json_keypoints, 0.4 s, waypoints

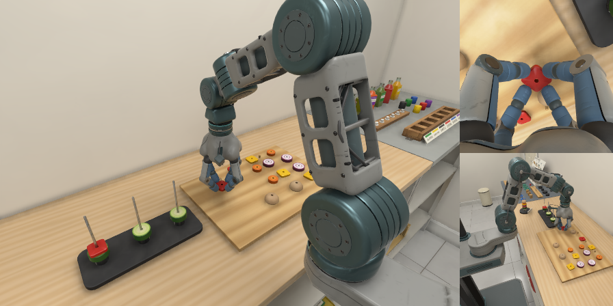R 586 1 68, 0 0 -100, 99 11 0, 30, tips 0 -25 156, 25 0 156, 0 24 156, -24 0 156. Base. Camera 115 343 516, 67 -53 -52, -62 -78 -1
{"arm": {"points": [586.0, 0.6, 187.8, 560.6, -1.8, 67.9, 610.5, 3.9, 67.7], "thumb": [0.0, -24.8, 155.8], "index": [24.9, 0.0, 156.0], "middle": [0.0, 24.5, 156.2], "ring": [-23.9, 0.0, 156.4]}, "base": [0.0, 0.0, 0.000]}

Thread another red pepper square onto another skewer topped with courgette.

{"arm": {"points": [585.1, 42.6, 233.6, 567.0, 41.5, 113.6, 602.6, 44.7, 113.5], "thumb": [0.0, -17.9, 153.1], "index": [11.7, 0.0, 150.3], "middle": [0.0, 11.8, 150.8], "ring": [-11.4, 0.0, 150.7]}}
